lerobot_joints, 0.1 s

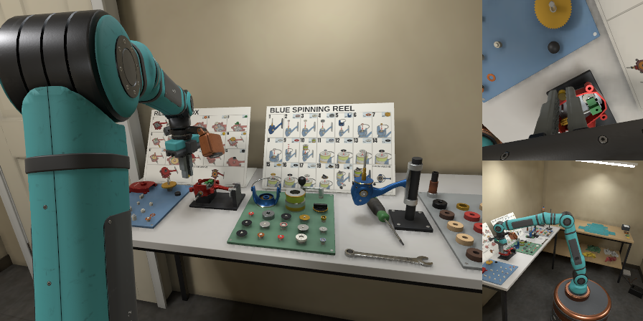R joints -19 15 91 0 73 124, 762 246 89, 0 0 -100, 97 -25 0, 11. Base. Camera -18 -216 430, 89 31 -33, 31 -95 -7
{"j1.pos": -19.3, "j2.pos": 15.5, "j3.pos": 91.4, "j4.pos": 0.2, "j5.pos": 72.9, "j6.pos": 124.0, "grip.pos": 10, "forward.pos": 0.0, "left.pos": 0.0, "turn_left.pos": 0.0}

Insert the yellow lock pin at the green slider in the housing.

{"j1.pos": -14.6, "j2.pos": 16.5, "j3.pos": 90.2, "j4.pos": -0.2, "j5.pos": 72.9, "j6.pos": 133.9, "grip.pos": 8, "forward.pos": 0.0, "left.pos": 0.0, "turn_left.pos": 0.0}
